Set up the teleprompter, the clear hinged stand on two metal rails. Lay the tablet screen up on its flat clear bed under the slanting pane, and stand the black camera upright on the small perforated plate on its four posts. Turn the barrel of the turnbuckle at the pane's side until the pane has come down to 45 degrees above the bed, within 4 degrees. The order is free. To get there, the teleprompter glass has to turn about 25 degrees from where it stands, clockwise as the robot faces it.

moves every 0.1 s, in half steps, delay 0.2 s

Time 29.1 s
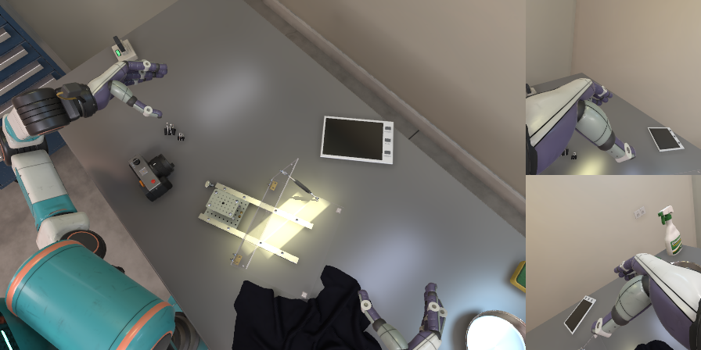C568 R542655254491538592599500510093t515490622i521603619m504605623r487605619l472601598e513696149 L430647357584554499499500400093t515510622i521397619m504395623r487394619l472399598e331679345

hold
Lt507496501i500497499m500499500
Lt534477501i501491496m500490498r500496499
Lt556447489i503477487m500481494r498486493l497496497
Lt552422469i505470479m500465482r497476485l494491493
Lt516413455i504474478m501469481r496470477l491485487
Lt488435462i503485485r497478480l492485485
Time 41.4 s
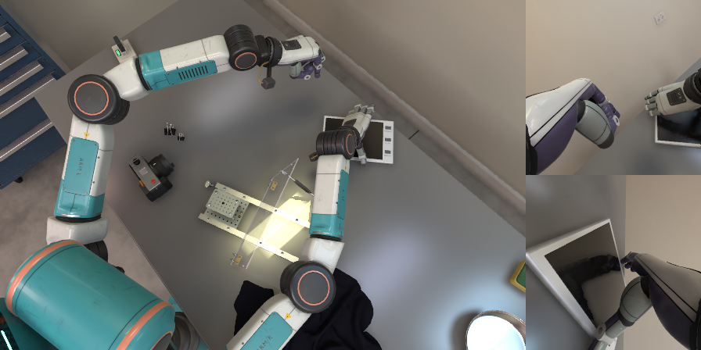C568 R552720361559581496506500600093t514465606i521626604m504627608r487627604l469620582e505687259 L516678385538593501415535462000t522455580i518450619m506464587r491469578l480468571e400645350

Rt501505505i500496504m500495504r500494504l501496504
Ri500501499m500495503r500494504l501496505
Rm500495504r500495504l501496504
Rt502501501m500495503r500496503
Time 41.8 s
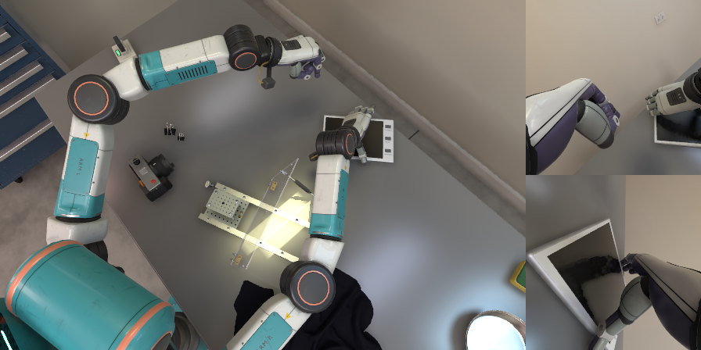C568 R552720361559581497506500600093t513468609i521621608m504620614r487621609l471617586e505687259 L516678385538593501415535462000t522455580i518450619m506464587r491469578l480468571e400645350

Rt502506503i500495503m500500499r500496503l501495504
Rt502509504i500493504m500499499
Rt501509505i500494504l500497503
Rm500498501
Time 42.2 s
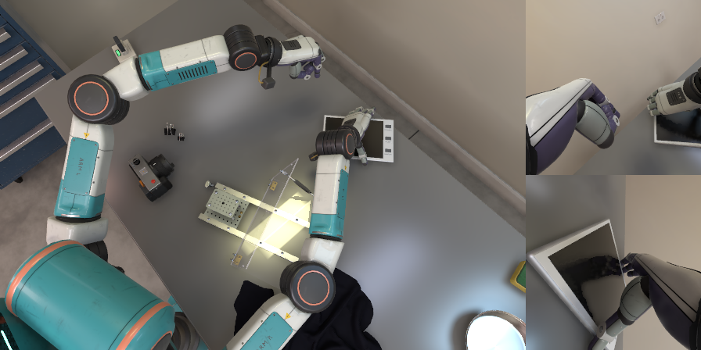C568 R552720361559581497506500600093t513469610i521622607m504617616r488616613l471613590e505687259 L516678385538593501415535462000t522455580i518450619m506464587r491469578l480468571e400645350

hold
hold
R509504482502504501500
R516504463501510503500
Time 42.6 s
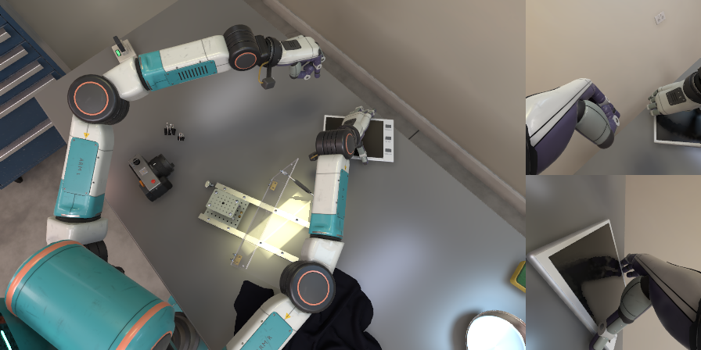C568 R552720361559581496506500600093t513471611i521621608m504618615r488614615l472609593e505687260 L516678385538593501415535462000t522455580i518450619m506464587r491469578l480468571e400645350

R521504447501522503500t503505503m501497501
R519504442501530503500
R517504445501534503500
R516504451501538503500
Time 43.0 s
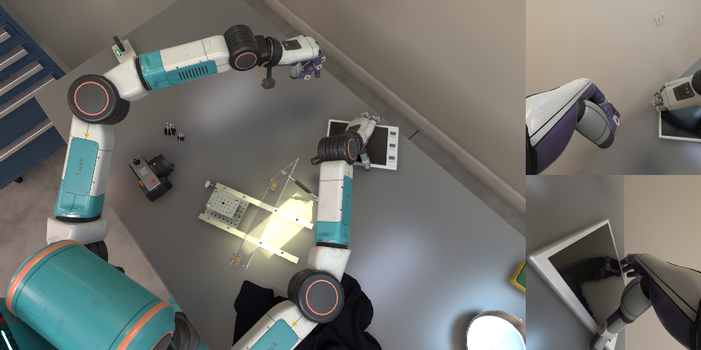C568 R554720354558581492515500599093t512472611i521621608m504618615r488613615l472609593e510688254 L516678385538593501415535462000t522455580i518450619m506464587r491469578l480468571e400645350

R513504456501538503500
R511504460501536503500
R508506460502538501500
R508504460500538500500
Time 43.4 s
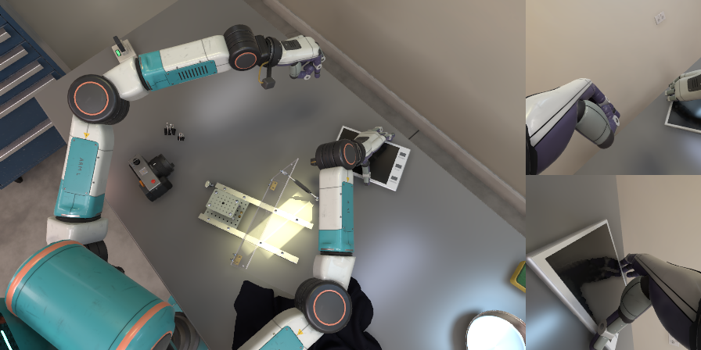C568 R557720344553582479537499593093t512472611i521621608m504618615r488613615l472609593e513688250 L516678385538593501415535462000t522455580i518450619m506464587r491469578l480468571e400645350

R507504462499536502500
R506506464501538503500t505504502i499495502m500497501
R506506464502538501500e496494507
R506504464500538500500
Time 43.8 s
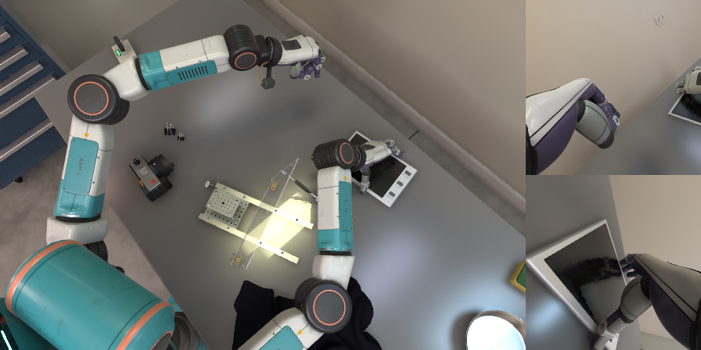C568 R558720335545583467561499579093t512472611i521621608m504618615r488613615l472609593e512688251 L516678385538593501415535462000t522455580i518450619m506464587r491469578l480468571e400645350

R504504463500538500500
R501506463502538501500
R502506462502538501500
R503506460500538500500
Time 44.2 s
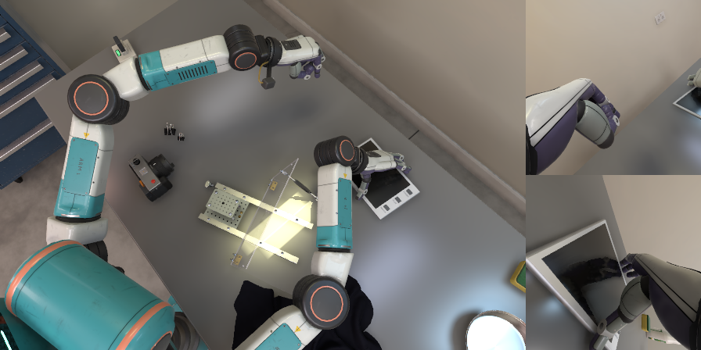C568 R559720328533584457580499560093t513471610i521620608m504617615r488613615l472609593e511687252 L516678385538593501415535462000t522455580i518450619m506464587r491469578l480468571e400645350

R503506460500536500500t504506504i499497502
R501506461502536501500
R500506465502530501500
R502506473500522500500
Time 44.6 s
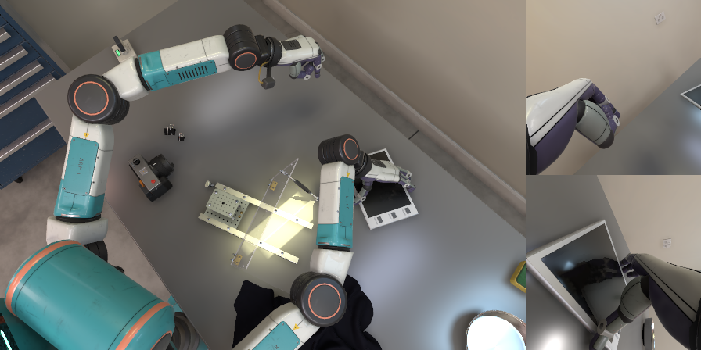C568 R559720318518585450595499532093t513471610i521620608m504617615r488613615l472609593e510687254 L516678385538593501415535462000t522455580i518450619m506464587r491469578l480468571e400645350

R502506485t504505503i500496502m500496502
R500506493
hold
R499506497500502500500
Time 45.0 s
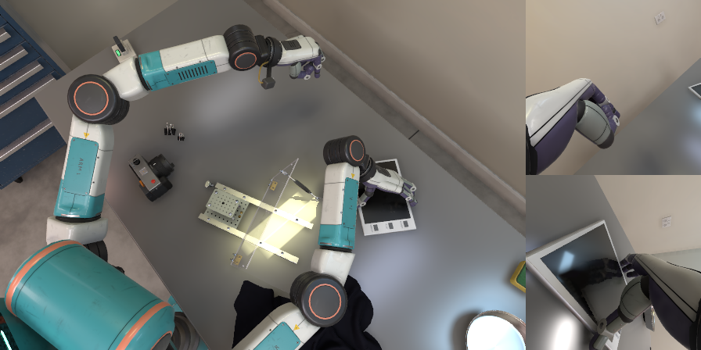C568 R559720313509585448599500517093t513472611i520621608m504618615r488613615l472609593e510687254 L516678385538593501415535462000t522455580i518450619m506464587r491469578l480468571e400645350

hold
Rt502503502i500497501m500497501
Rt501501501i500499501m500499501
Rt500500499i500501500m500501500
Rt500499499i500501499m500501499r500501499l500501499
Rt501499499r500502499
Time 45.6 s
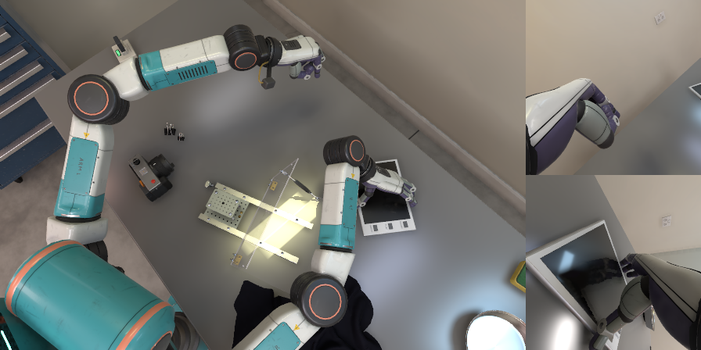C568 R559720313509585448599500516093t513471611i520621608m504618615r488613615l472609593e510687253 L516678385538593501415535462000t522455580i518450619m506464587r491469578l480468571e400645350

Rt501498499i500501499m500501499l500502498
Rt501496498i500503497m500503497r500504498l500503497
Rt502493496i500505495m500508493r500506495l499506494
Rt503493496i500504496m500508493r500510492l498509491
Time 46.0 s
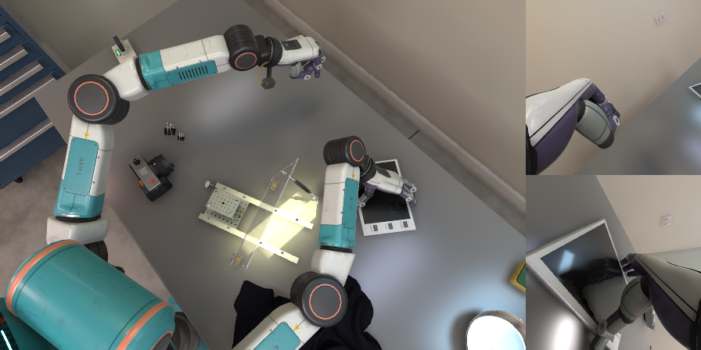C568 R559720313509585448599500516093t512470609i520622607m503620614r488615614l472610592e510687253 L516678385538593501415535462000t522455580i518450619m506464587r491469578l480468571e400645350

Rt502496497i501502498r500506494l498506493
Rt501500500r500507494l499505494
Rt500503501r500505496
Rm501500500
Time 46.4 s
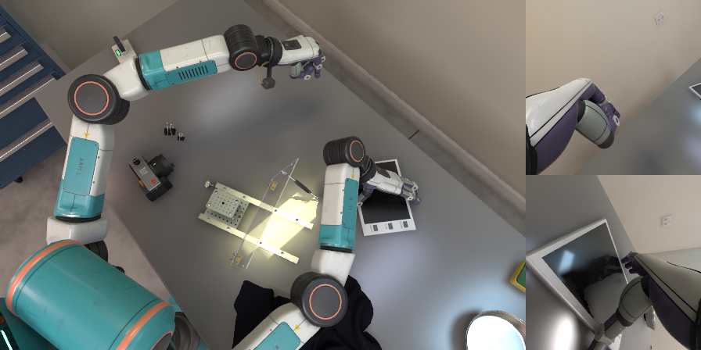C568 R559721313509585448599500516093t515463606i521627602m503628607r487623608l470618585e510688253 L516678385538593501415535462000t522455580i518450619m506464587r491469578l480468571e400645350

Rl500501499
hold
R501496498
R503482499
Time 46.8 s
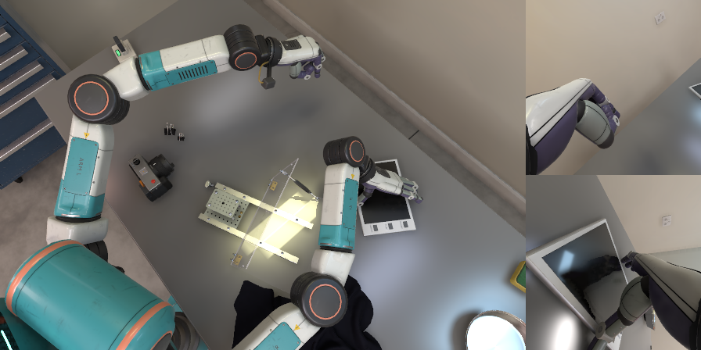C568 R559721313509585448599500516093t515466607i521627602m504629606r487629603l469621580e510688253 L516678385538593501415535462000t522455580i518450619m506464587r491469578l480468571e400645350

R507464500
R517440503500496496500
R531424507501492491500
R553424516504480479500
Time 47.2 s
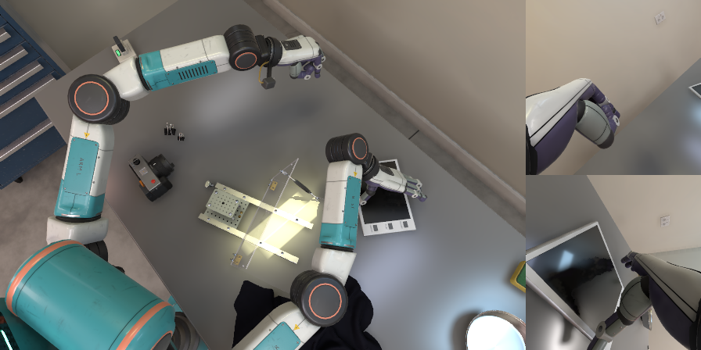C568 R560715313509585448599499516093t515466607i521627602m504629606r487629603l469622580e510685254 L516678385538593501415535462000t522455580i518450619m506464587r491469578l480468571e400645350

R574428524506468466500e516468482
R580430526503462460500
R575428527502460459500
R566424531498460457500 L498498499
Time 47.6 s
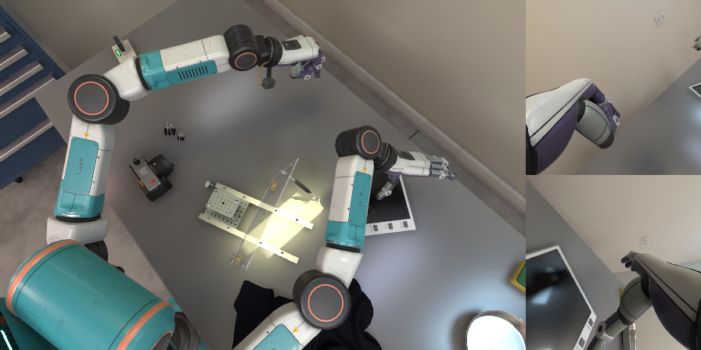C568 R572700317529583453594484530093t515466607i521627602m504629606r487629603l469622580e511677253 L516678385538593501415535462000t522455580i518450619m506464587r491469578l480468571e400645350

R558420528497462456500
R546420528494462456500
R538418526489464456500
R527420526488464455500e518480471
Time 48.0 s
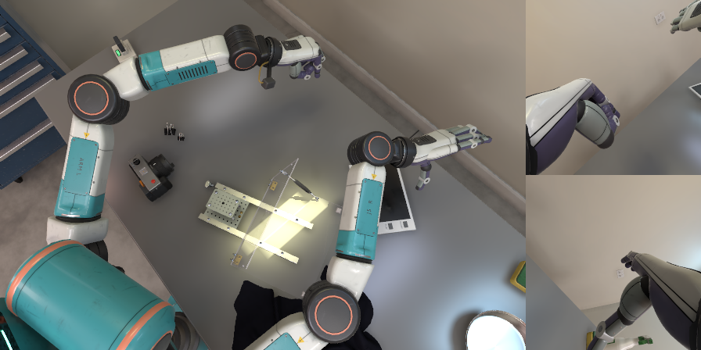C568 R588683324566567466572458556093t515466607i521627602m504629606r487629603l469622580e515673248 L516678385538593501415535462000t522455580i518450619m506464587r491469578l480468571e400645350

R517422527485464456500e516478470
R509426524482466456500e514484469
R500428523480468455500e512482472
R494436522479470454500
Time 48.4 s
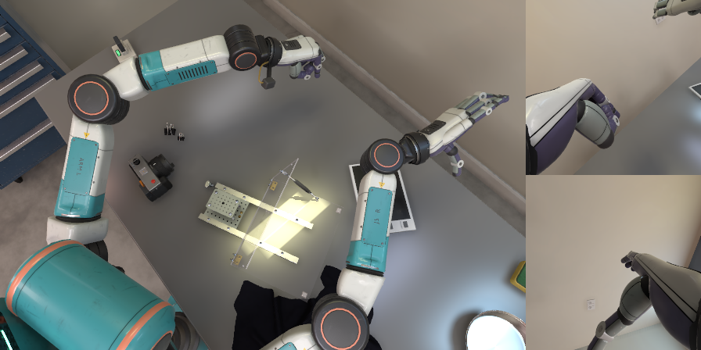C568 R596661331593534485532446578093t515466607i521627602m504629606r487629603l469622580e518669242 L516678385538593501415535462000t522455580i518450619m506464587r491469578l480468571e400645350

R486438522478470456500
R480446521477472458500
R475452518475474457500
R471460517473474456500
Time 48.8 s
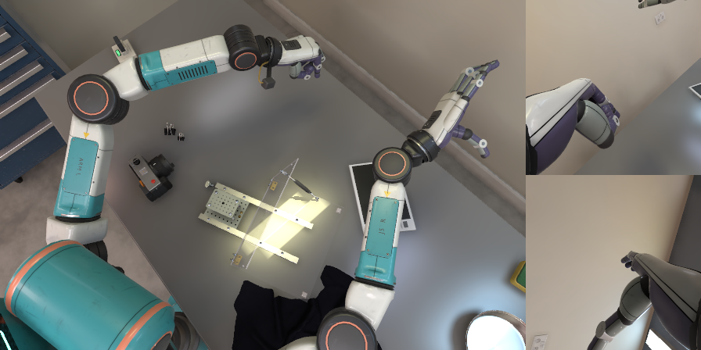C568 R594646337600499504496456590093t515466607i521627602m504629606r487629603l469622580e520665236 L516678385538593501415535462000t522455580i518450619m506464587r491469578l480468571e400645350

R470468514474476458500
R471480513478482468500
R480486506484486476500
R489490503492492486500
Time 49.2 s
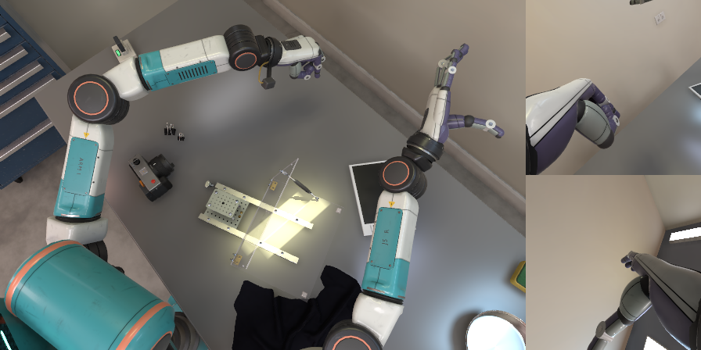C568 R588638341593473524470478593093t515466607i521627602m504629606r487629603l469622580e522664231 L516678385538593501415535462000t522455580i518450619m506464587r491469578l480468571e400645350

hold
hold
hold
hold
hold
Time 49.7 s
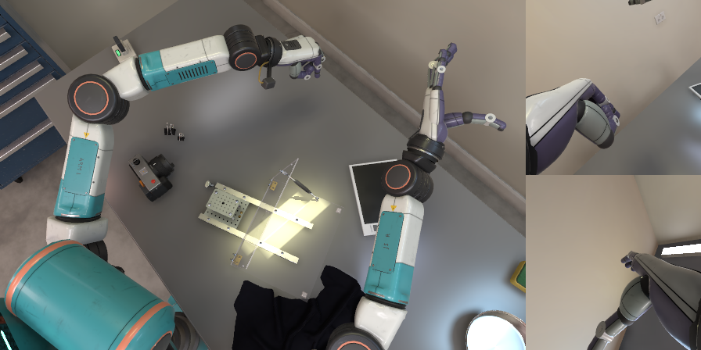C568 R585636343588465532463489592093t515466607i521627602m504629606r487629603l469622580e523664229 L516678385538593501415535462000t522455580i518450619m506464587r491469578l480468571e400645350

R498498499
R498496499
R498496499
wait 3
Rt500500501i500499501m500499500
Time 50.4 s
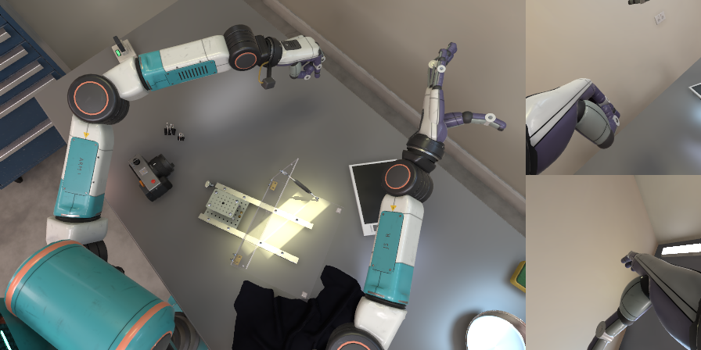C568 R585635343588465531463489592093t515466607i521627602m504629606r487629603l469622580e523664229 L516678385538593501415535462000t522455580i518450619m506464587r491469578l480468571e400645350

Rt501504505i500494506m500496503r500498501
Rt502511511i500488511m500491508r500494506l500497504
Rt501518512i500483513m500483513r500489510l501493508
Rt502518510i500483511m500481513r500483513l502485514
Rt501513505r500482511l502484514
Rt500506502i500493503r500489506
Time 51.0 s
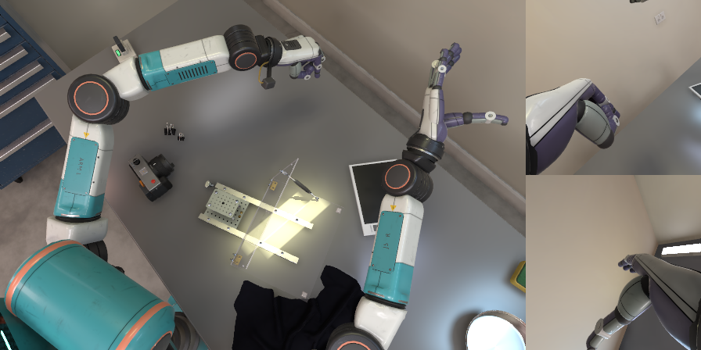C568 R585635343588465531463489592093t516476617i521616612m504620614r487623609l469619584e523664229 L516678385538593501415535462000t522455580i518450619m506464587r491469578l480468571e400645350

Rt499503500m500497501r500494503l501493505
Rt501500499
R495504504497496501500t498504499i500497501m500496500r500495500l500497502
R487512511492490502500t498507500i500494502m500493500r500492500l500495503
